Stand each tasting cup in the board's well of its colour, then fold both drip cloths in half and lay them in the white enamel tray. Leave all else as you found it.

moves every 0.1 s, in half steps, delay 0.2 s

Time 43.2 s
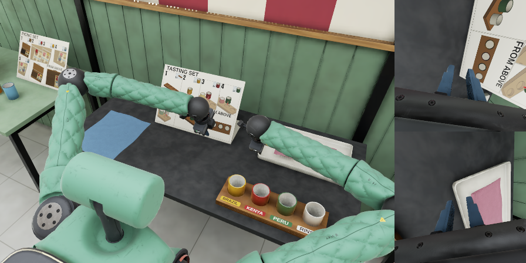C540 R560717482522587544541451577025e627659363 L505717508521589541542454578024e366652500

R388494529491500504500e447484606 L390496529490498507500
R392494528491500504500e447488599 L392496528491498504500
R387496528492500506500e439492603 L390496529491500504500
R392496528492500506500e439496596 L392494528492500506500
R389496527489498505500e432498597 L390494529490500507503
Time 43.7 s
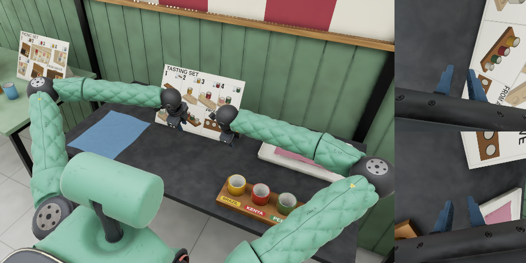C540 R531717489518592536543460581028e613653388 L476717515517593532544463582027e338659493

R394494527489498505500e430500592 L392494528490500507500
R394494527492500506500e428504588 L394496527489500505500
R391494526492500506503e423504586 L392494528492498506500
R391494526492500506500e419506583 L392494528492498506500
R391494526492500506504e416508580 L391494526492500506500
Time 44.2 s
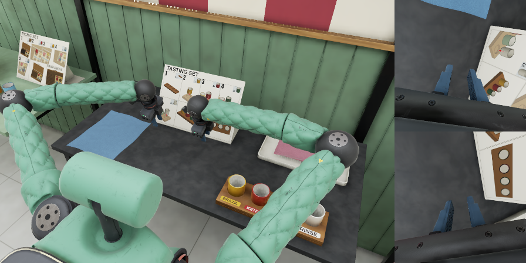C540 R502717497514595527545470584028e594651411 L447716523513596523545473585030e315667481

R392496528492500506500 L392494528489500505503
R392496528491500504500 L394494527489500505500
R392494528491500504500 L392494528492500506500
R391494526492500506500 L392494528492500506500e456528461
R391494526492498506500 L391494526490500507500e461524463
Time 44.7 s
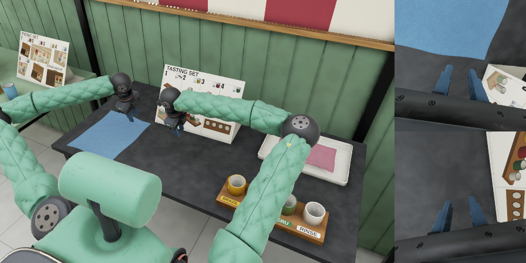C540 R473716505510598518546479586032e572651429 L418716531508599515546483587033e299677468

R391494526492498506503 L391494526490500507500e467524467
R394494527492500506500 L394494527492500506500e471526469
R392494528492500506500 L392494528492498506500e473522470
R391494526491500504500 L395494526492498506503
R391494526492500506500 L402492525492500506500
